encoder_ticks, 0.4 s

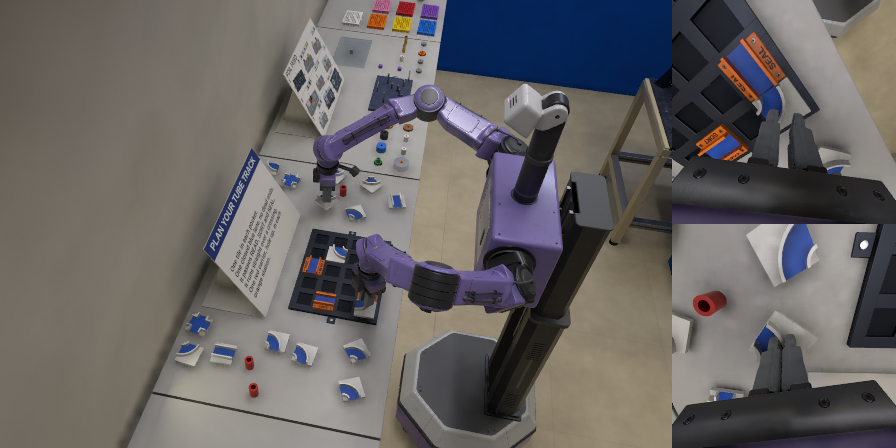R joints 107 30 55 74 -44 -83 47, 604 -211 64, 0 0 -100, -21 98 0, 6. L joints 135 36 35 124 -53 -62 123, 409 171 67, 0 0 -100, -68 73 0, 16. Torso joints 698. Base. Camera 340 1167 1425, 11 -68 -73, -98 -20 3
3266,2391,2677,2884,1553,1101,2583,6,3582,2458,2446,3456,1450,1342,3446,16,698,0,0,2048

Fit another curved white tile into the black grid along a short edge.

3331,2406,2698,3068,1531,1096,2634,0,3612,2573,2426,3476,1434,1267,3240,16,697,0,0,2048
